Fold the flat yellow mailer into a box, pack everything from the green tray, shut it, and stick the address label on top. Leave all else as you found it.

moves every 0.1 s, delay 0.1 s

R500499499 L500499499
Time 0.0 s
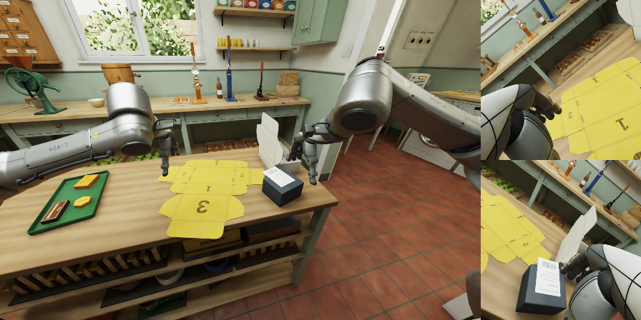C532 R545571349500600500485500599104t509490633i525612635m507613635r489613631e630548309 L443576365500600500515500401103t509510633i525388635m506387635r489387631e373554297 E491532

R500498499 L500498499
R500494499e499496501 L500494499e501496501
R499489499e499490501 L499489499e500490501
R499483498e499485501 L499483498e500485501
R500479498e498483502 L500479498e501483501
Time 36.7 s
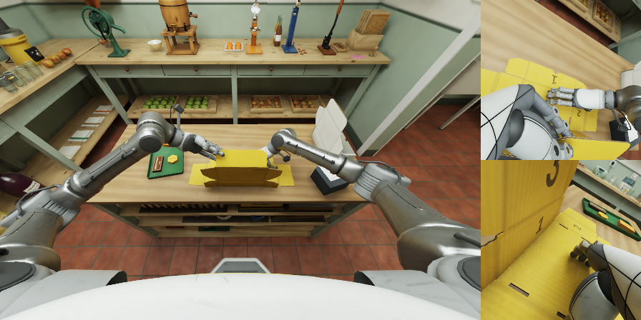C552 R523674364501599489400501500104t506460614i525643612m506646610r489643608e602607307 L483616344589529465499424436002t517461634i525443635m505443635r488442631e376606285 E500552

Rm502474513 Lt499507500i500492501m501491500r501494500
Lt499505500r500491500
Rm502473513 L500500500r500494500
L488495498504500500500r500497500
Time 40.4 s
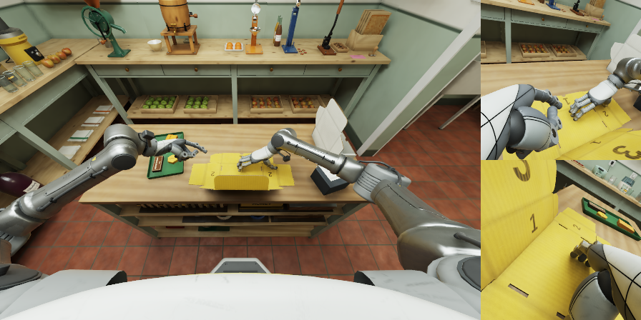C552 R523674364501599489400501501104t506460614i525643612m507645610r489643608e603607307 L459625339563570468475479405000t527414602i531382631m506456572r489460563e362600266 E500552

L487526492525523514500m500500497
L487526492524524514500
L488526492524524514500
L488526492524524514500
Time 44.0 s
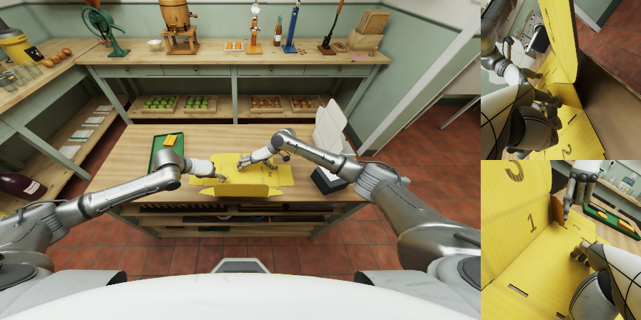C552 R523674364501599489400501501104t506460614i525643612m507645610r489643608e602607307 L463662351501593536400503493000t527414602i532379631m506456571r489460563e373609277 E500552

L474499501i500502500
L486500499
L496500500
hold
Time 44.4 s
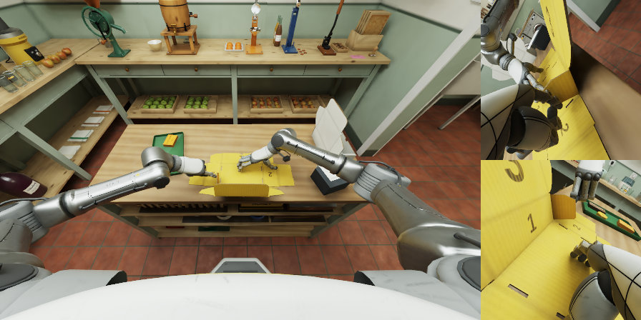C552 R523674364501599489400501501104t506460614i525643612m507645610r489643608e603607307 L454662352501593536400503493000t527414602i531382631m506456571r489460563e367602276 E500552

hold
hold
Rm502473513
L502500500
hold
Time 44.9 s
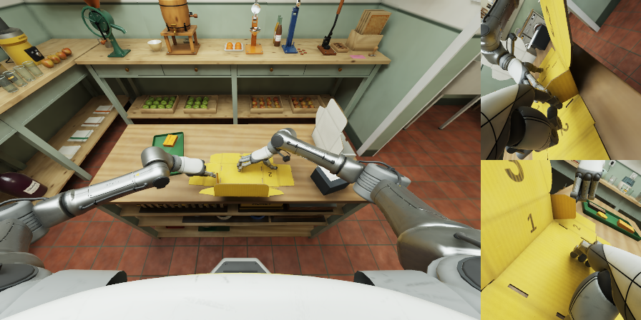C552 R523674364501599489400501501104t506460614i525643612m507645610r489643608e602607307 L454662352501593536400503493000t527414602i531382631m506456571r489460563e367601276 E500552

hold
hold
R509495497t500502502i500496504m501486510r500497503 L494484490
R511476500t501505504i500492507m500489510r500494506 L490468482499499500500
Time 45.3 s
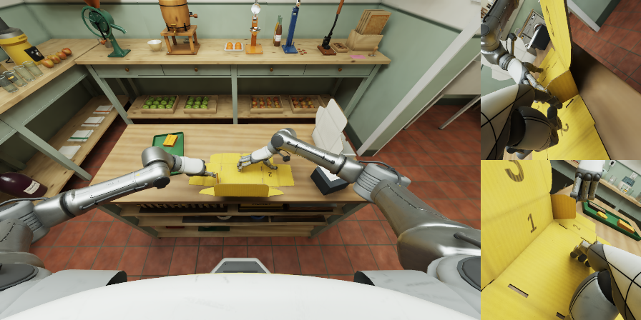C552 R523674364501599488400501501104t506461615i525643612m507644611r489643608e602607307 L454661352501593536400503493000t527414602i531382631m506456571r489460563e367602275 E500552

R498462506t501507505i500489509m499492508r500491509e498476519 L500462479494496502500
R479455510499501495500t501509508i500489509m499496505r500489509e486475525 L515466480488492505500
R470456513499511490500t501511508i500489509m500493507r500489509 L529481484486490506500
R468458515499521485500t501511506i500489508m500490508r500489508 L538498489486490506500
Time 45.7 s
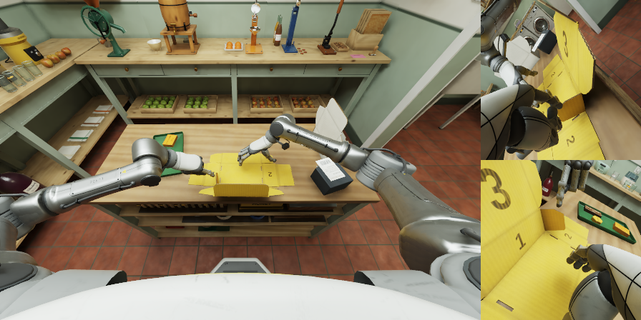C552 R520658366508599486400509502104t506470622i525630623m507631623r489632619e603599312 L456647343494596526401498485000t527414602i532382631m506456571r489460563e363595275 E500552

R467459515500527482500t501510505i500489508m500489508r500489508 L544510491486490506500
R467459515500527481500t501507503i500489507m500489507r500489507 L545513492486490505500
R468459515501524484500i500489506m500489506r500489506 L545514492486490505500
R468458514501519487500t500503501i500488504m500489504r500489504 L542514491488491505500
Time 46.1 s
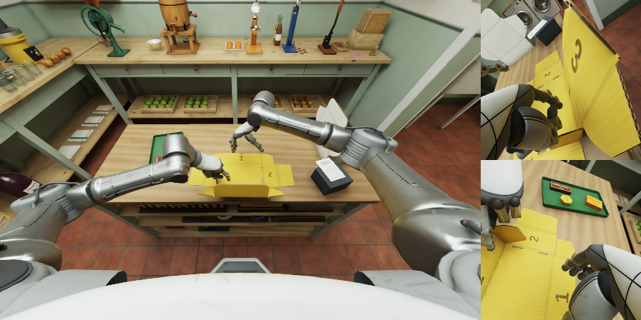C552 R507641373527594478414534537104t508482629i525617633m507618633r489618628e589588323 L473652338484599503405486472000t527414602i532382631m506456571r489460563e378605289 E500552

R468459513500516490500t501506504i500488502m500489502r500489502 L528512488493492503500
R469461512500513492500t501507504i500494500m500489500r500493501 L511509484498493501500
R480475506501507495500t501508504i500497500m500495500r500495500 L501506481500490500500
R493490501501502498500t501509502i500497500m500496500r500495500 L500505481500485499500
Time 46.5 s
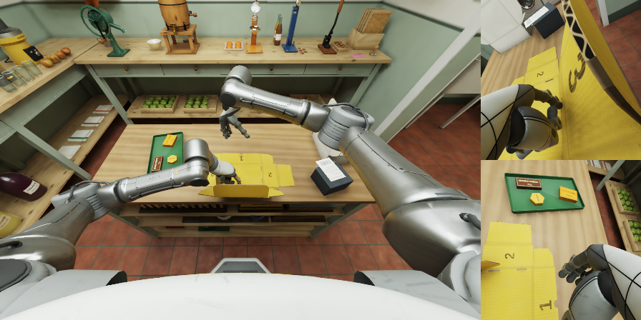C552 R494624378535589471430545555100t508488632i524604635m507604635r489606631e571576332 L483656332481598492410479463000t527414602i531382631m506456571r489460563e390612294 E500552

R502499499t502510501 L503506481500483499500
Rt500507501i500497500m500497500 L505507482501482500500
Rt500517503i500489501m500493500 L505508483502482499500
Rt500499500i501500500m500499500 L503509483503483497500
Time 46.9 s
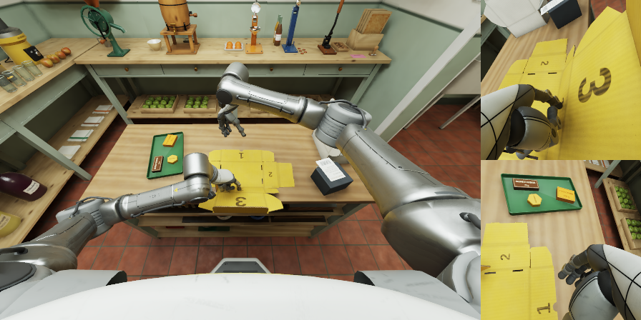C552 R493623378535589472430545556086t510499634i524601636m507601635r489602631e568574333 L484659325484598488422480441000t527414602i531382631m506456571r489460563e391620285 E500552

Rt500499499m500502500 L503510483505484496500
Rt499493498i500506499 L504512484506484495500
Rt500499499 L505513485507484494500
Rt500503500i499497500m500498500 L505514486508483494500
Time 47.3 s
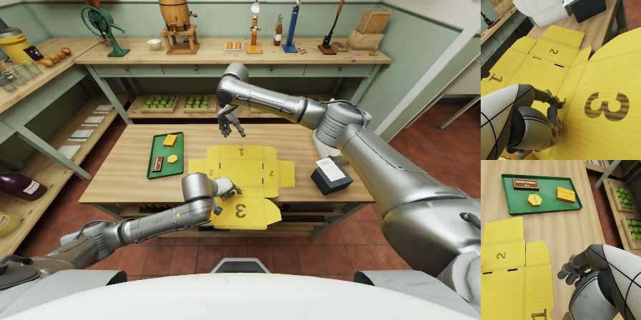C552 R494623379535589472430545555085t510499634i525601636m507601635r489602631e569574333 L486664319494600492438490422000t527414602i532382631m506456571r489460563e394630271 E500552

Rt500516501i500490501m500494500 L507514487509483495500
Rt500500499i500501500m499500500 L507514491509484496500
Rm500502500 L505509505506490497500
Ri500506499 L502505519
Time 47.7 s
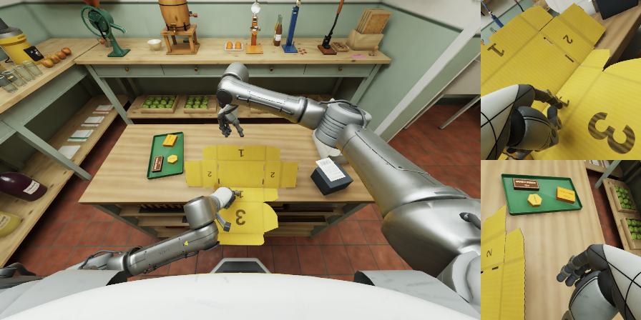C552 R494623379535589472430545555076t511506635i525597636m506599635r489602631e568574333 L488669316502600503458504410000t527414602i532382631m506456571r489460563e400639253 E500552

L501505518
L501507507
L500508499i499500500
L500510498500500501500i499500501
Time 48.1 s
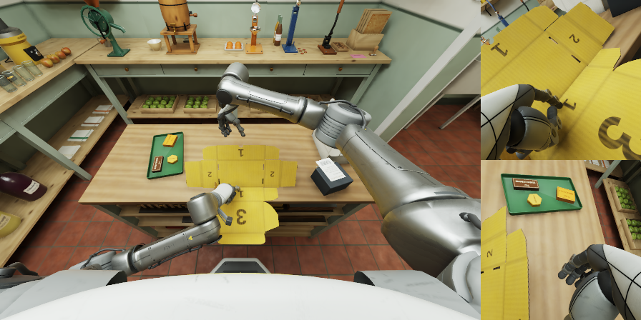C552 R494624379535589472430545555084t510500633i525601635m507601635r489602631e568574333 L489671321504600505459506409000t527414602i532381630m506456571r489460563e402640253 E500552

L500509499
hold
Li499503501
hold
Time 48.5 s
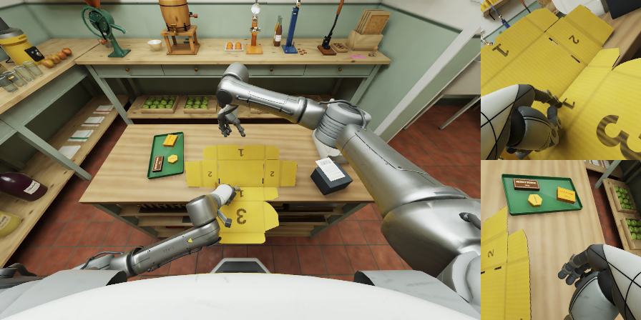C552 R494624379535589472430545555084t510500633i525601635m507601635r489602631e568574334 L489672322505600508458509409000t527414602i531380631m506456571r489460563e401640252 E500552

R499503500t500503500i500498500m500498500r500498500 Li499503501
R493519502t500506501i500497501m500499500r500497500
R486537503t501510501i500495501m500497500 Li499504502
R481544499500499500500t500501500i500499500m500499500
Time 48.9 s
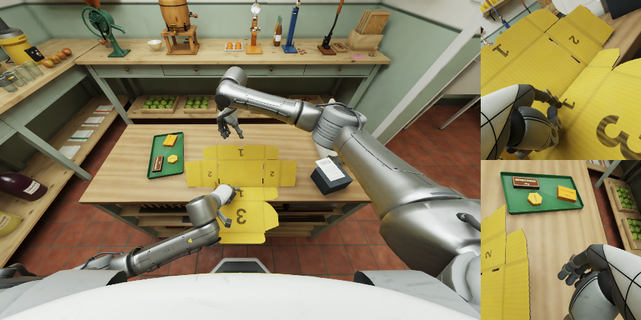C552 R491629380535589472430545555079t511504634i525599636m507600635r489600631e566576334 L489672322505600508458509410000t527414602i531380630m506456571r489460563e401640252 E500552

R481540492501498500500
R488517483 Li499504502
R496493476
R501481473t500499500 Li499505502
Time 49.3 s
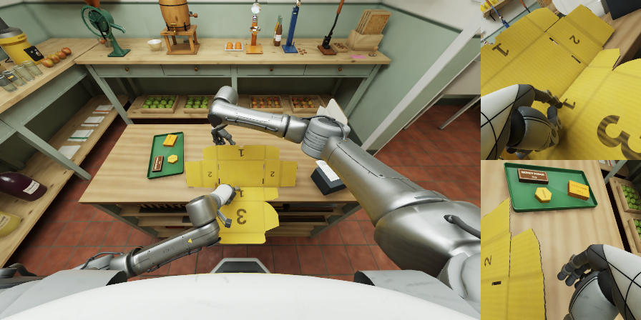C552 R485641376536589472430546554078t511505634i525598635m507599635r489599631e561584331 L489672322505600508458510410000t527414602i532380631m506456571r489460563e401640252 E500552

R502482472e514496501 Li499504502
R502484471499500500500
R501486470 Li499504501
R501489468 Li499503501
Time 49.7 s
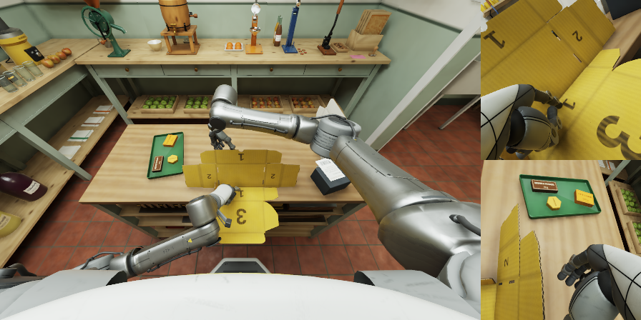C552 R485633363536589473429545555078t511504634i525598635m507599635r489599631e567583331 L489672322505600508458509410000t527414602i531380631m506456571r489460563e401640252 E500552

R501491468 Li499504501
R501493468 Li499505502
R501496468 Li499506502
R501499473
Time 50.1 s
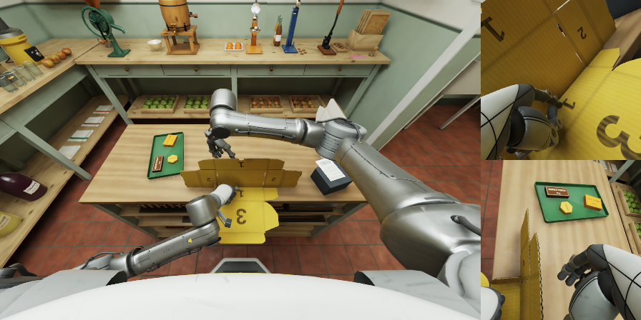C552 R485630352536589473429545555078t511504634i525598635m507599635r489599631e571584330 L489672322505600508458509410000t527414602i531380631m506456571r489460563e401640252 E500552

R501501478
R500504481t500499500 Li499506502
R500507482t500498500 Li499506502
R501511483
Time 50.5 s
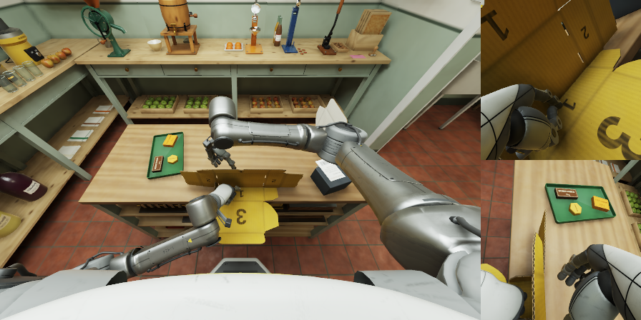C552 R485631341536589473429545554078t511504634i525598635m507599635r489599631e572587329 L489672322505600508458510410000t527414602i531381631m506456571r489460563e401640252 E500552

R502514485
R504516490
R505518494t500498500 L500507499i498506503
R507518501
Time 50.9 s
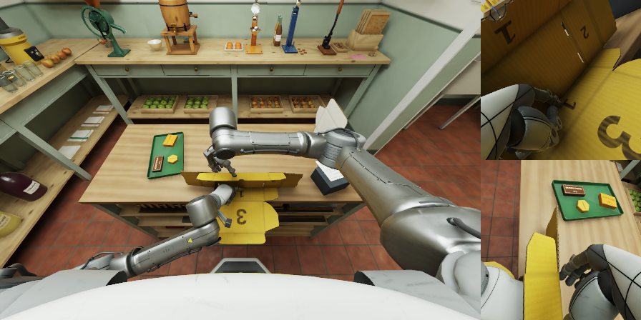C552 R486636337536589472429546554079t511503634i525599635m507599635r489599631e573590328 L489672322505600508458509410000t527414602i532381630m506456571r489460563e401640252 E500552

R508517506 Li498507503
R506511506
R504506503t501504501
hold
